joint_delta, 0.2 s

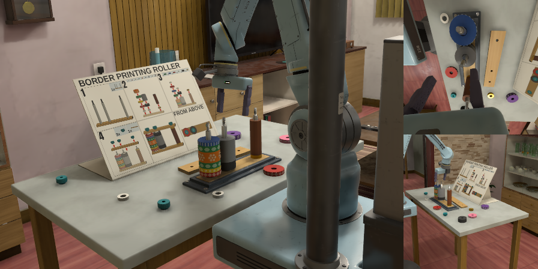R joints 11 14 -7 124 2 57 35, 418 -66 189, -4 22 -97, 98 18 0, 69. Torso joints 498. Base. Camera -436 779 489, 71 -64 -30, -68 -73 -5

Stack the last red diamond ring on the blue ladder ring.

R578503482509563547422500 B500500500
